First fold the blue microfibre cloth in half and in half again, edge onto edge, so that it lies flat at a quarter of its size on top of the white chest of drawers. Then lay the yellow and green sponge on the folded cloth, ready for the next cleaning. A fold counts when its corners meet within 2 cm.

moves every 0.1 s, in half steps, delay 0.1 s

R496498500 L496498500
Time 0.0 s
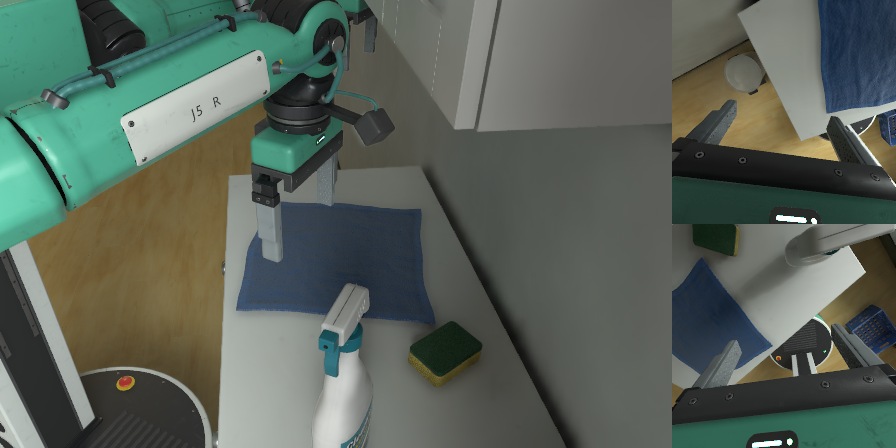C536 R492594379500600500455500411110e425552314 L514593518500600500454500411110e448578573

hold
L498500496
L498502494500502500500
L498506490502506498500
L498510486502508498500
L496512484502508498500
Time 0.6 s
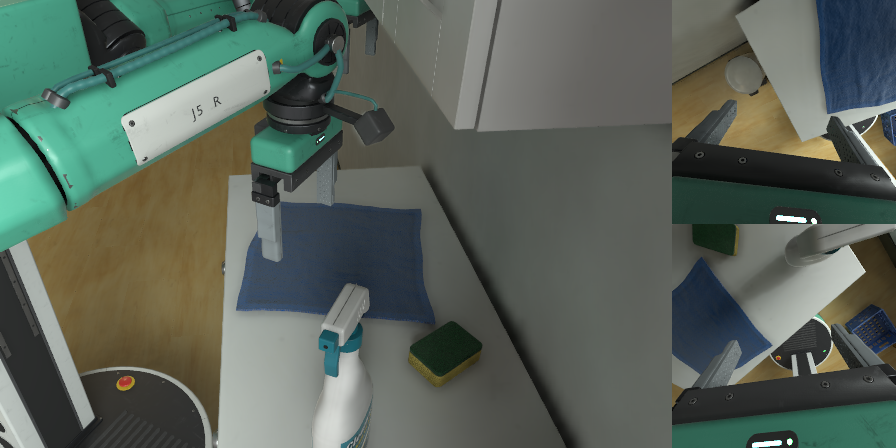C536 R492594379499600500455499411110e425552314 L514595516501600501451501413110e448578572

Re504502504 L496516480504510498500e508498496
L496520472504514500500e512498492
R498502488 L496524462506516500500e512492494
R500504480 L494530452508518500500e508490494
R500504480 L500494482502500500500
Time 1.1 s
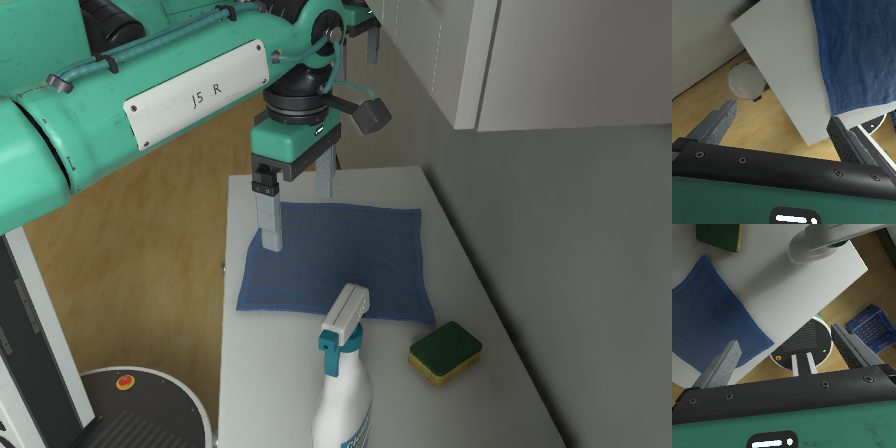C536 R491594382500600499455499411110e426553314 L514599516503600501445502416110e450577572

R500502482 L502492480
hold
L504492480
R504506484 L504492480
R504506484 L504496486502500500500
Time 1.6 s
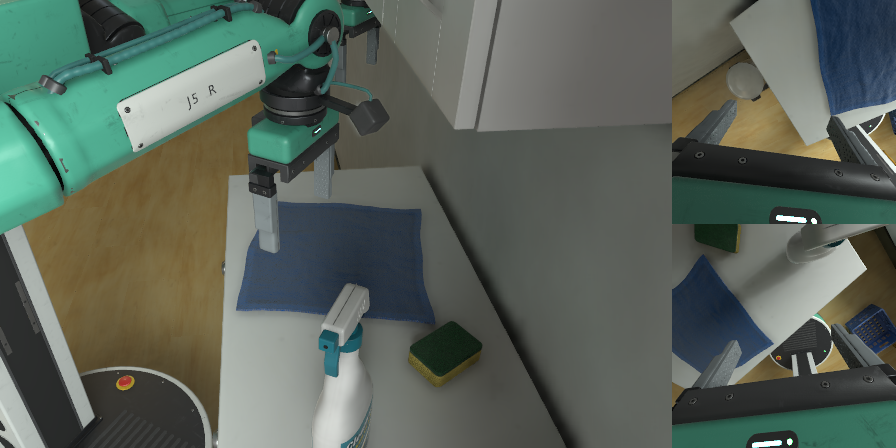C536 R491593381500600499455499411110e425553313 L514599516503600500446502416110e450577572

L502496492
L502496498
L502498504
L502498506
L500500504
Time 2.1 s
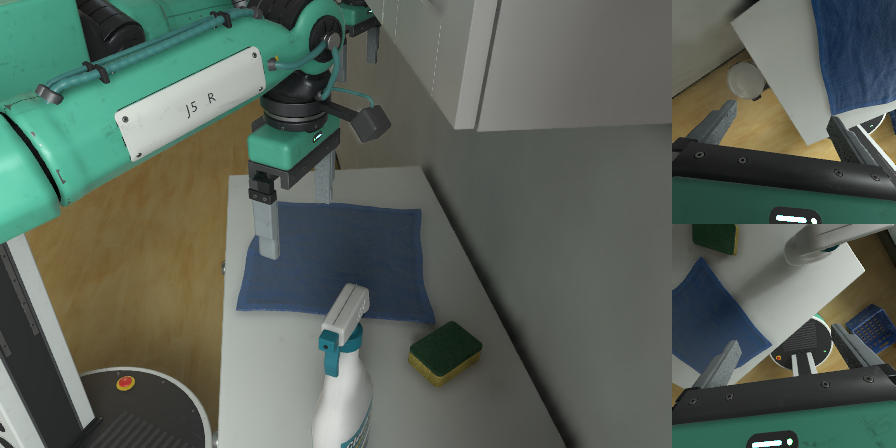C536 R491594379500600500455499411110e425553313 L514598516503600501446502416110e449580572

L500500502
L498500504
R498500500500498500460 L498498500500500500460
R492504506500492500460 L492500502500500500460
R484510516500480500460 L482504506500500500460
